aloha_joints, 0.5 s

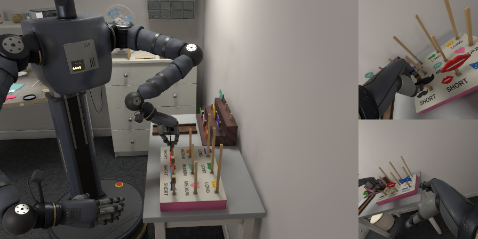R joints 41 44 -54 59 140 -65 -33, 544 -212 126, -39 80 -46, 88 47 8, 96, tips 15 -12 123, 21 106 124, 4 106 125, -13 107 122, -28 104 102. L joints 80 26 -117 118 41 -108 149, 446 160 116, 13 12 -98, -65 -74 -17, 4, tips 15 -33 124, 16 -59 126, 6 -45 63, -10 -43 55, -22 -42 51. Torso joints 676. Base. Camera 1164 -497 719, -64 62 -46, 70 71 -1
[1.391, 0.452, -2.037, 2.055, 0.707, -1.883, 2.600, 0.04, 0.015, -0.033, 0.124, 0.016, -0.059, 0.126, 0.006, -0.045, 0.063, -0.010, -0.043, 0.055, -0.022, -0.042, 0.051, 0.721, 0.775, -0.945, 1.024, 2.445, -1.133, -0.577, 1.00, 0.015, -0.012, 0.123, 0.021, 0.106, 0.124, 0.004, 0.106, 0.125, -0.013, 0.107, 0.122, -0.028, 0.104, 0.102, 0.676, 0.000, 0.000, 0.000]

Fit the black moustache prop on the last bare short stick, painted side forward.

[1.389, 0.452, -2.038, 2.054, 0.706, -1.882, 2.600, 0.12, 0.015, -0.027, 0.125, 0.015, -0.065, 0.126, 0.006, -0.045, 0.063, -0.010, -0.044, 0.055, -0.022, -0.042, 0.051, 0.721, 0.776, -0.945, 1.025, 2.445, -1.133, -0.577, 1.00, 0.015, -0.012, 0.123, 0.021, 0.106, 0.124, 0.004, 0.106, 0.125, -0.013, 0.107, 0.122, -0.028, 0.104, 0.102, 0.676, 0.000, 0.000, 0.000]
